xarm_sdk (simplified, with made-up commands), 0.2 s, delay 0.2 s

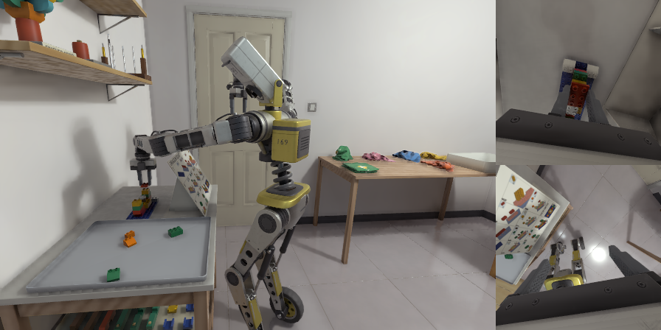R 345 -205 466, 0 0 -100, 0 -100 0, 110. L 583 262 116, 0 0 -100, -75 -66 0, 31. Base. Camera -447 936 503, 52 -82 -25, -84 -54 1
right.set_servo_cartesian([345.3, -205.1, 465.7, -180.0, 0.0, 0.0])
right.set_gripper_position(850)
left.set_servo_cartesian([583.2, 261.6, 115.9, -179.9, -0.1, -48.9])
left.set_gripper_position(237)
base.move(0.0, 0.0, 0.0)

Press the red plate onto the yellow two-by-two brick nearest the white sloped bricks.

right.set_servo_cartesian([345.1, -204.8, 465.8, -180.0, 0.0, 0.0])
left.set_servo_cartesian([587.7, 257.6, 109.1, -179.7, -0.1, -49.3])
left.set_gripper_position(159)
